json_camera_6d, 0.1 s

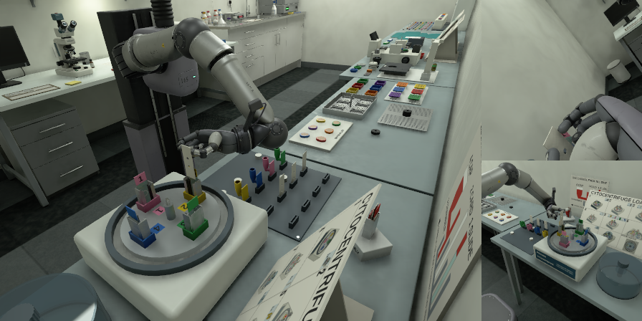R -112 -17 548, -60 44 -67, -80 -23 56, 13, tips 12 19 91, 15 52 92, 5 37 54, -9 36 48. Base. Camera 489, -5 -85 -52
{"arm": {"position": [-0.112, -0.017, 0.548], "rotation": [-0.091, -0.870, -0.485, -0.798, -0.228, 0.559], "gripper": 0.013, "thumb": [0.012, 0.019, 0.091], "index": [0.015, 0.052, 0.092], "middle": [0.005, 0.037, 0.054], "ring": [-0.009, 0.036, 0.048]}, "base": [0.000, 0.000, 0.000]}

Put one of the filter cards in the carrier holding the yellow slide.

{"arm": {"position": [-0.112, -0.015, 0.551], "rotation": [-0.095, -0.870, -0.483, -0.800, -0.222, 0.558], "gripper": 0.000, "thumb": [0.012, 0.021, 0.089], "index": [0.015, 0.047, 0.089], "middle": [0.005, 0.037, 0.054], "ring": [-0.009, 0.036, 0.048]}, "base": [0.000, 0.000, 0.000]}
